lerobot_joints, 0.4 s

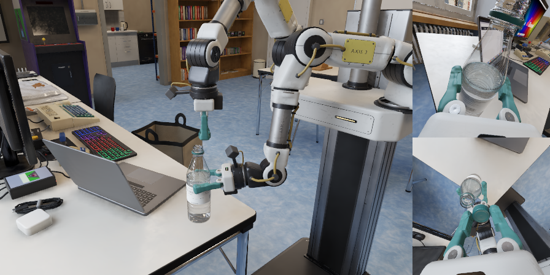R joints 3 32 15 98 -10 51 -125, 490 -111 267, -1 0 -100, -63 -78 0, 30. L joints -36 74 -9 99 -7 -75 10, 518 -101 138, 76 -63 -14, -64 -77 0, 65. Torso joints 715. Camera 936 457 543, -58 -73 -38, -78 62 -1
{"right_j1.pos": 2.9, "right_j2.pos": 32.4, "right_j3.pos": 14.9, "right_j4.pos": 98.3, "right_j5.pos": -10.2, "right_j6.pos": 50.8, "right_j7.pos": -125.0, "right_grip.pos": 42, "left_j1.pos": -36.4, "left_j2.pos": 73.5, "left_j3.pos": -9.3, "left_j4.pos": 99.1, "left_j5.pos": -7.2, "left_j6.pos": -75.5, "left_j7.pos": 9.8, "left_grip.pos": 90, "t1.pos": 714.5}

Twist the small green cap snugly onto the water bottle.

{"right_j1.pos": 2.9, "right_j2.pos": 32.4, "right_j3.pos": 14.9, "right_j4.pos": 98.4, "right_j5.pos": -10.2, "right_j6.pos": 50.7, "right_j7.pos": -124.8, "right_grip.pos": 28, "left_j1.pos": -37.9, "left_j2.pos": 72.6, "left_j3.pos": -8.9, "left_j4.pos": 103.8, "left_j5.pos": -9.1, "left_j6.pos": -79.5, "left_j7.pos": 9.1, "left_grip.pos": 77, "t1.pos": 714.7}
